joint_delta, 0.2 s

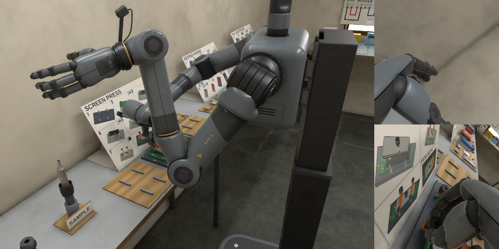R joints 64 16 -82 73 63 -111 172, 536 -43 866, 0 0 -100, -19 -98 0, 18, tips 17 28 123, 25 63 124, 6 62 124, -14 43 57. L joints 25 19 14 140 -23 -98 107, 484 432 1346, 98 6 -17, 9 -98 16, 96, tips 17 13 122, 29 -106 123, 6 -107 125, -18 -107 121. Torso joints 732. Base. Camera -34 920 1545, 34 -81 -48, -93 -37 -3

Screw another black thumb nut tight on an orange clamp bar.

R504509485522484510467502t500499500i500501500m500501500r500500500 L500500499501499499500500 B500500500
